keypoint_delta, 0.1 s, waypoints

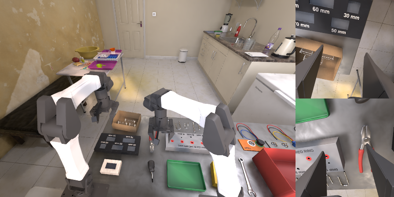R 69 548 344, 8 100 -6, -99 8 9, 75. L -237 502 428, -1 100 -3, -99 -1 11, 75. Camera 658, 0 62 79, 100 0 0

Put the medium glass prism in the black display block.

R551495492498502504498500504 L551540561501501503499500490
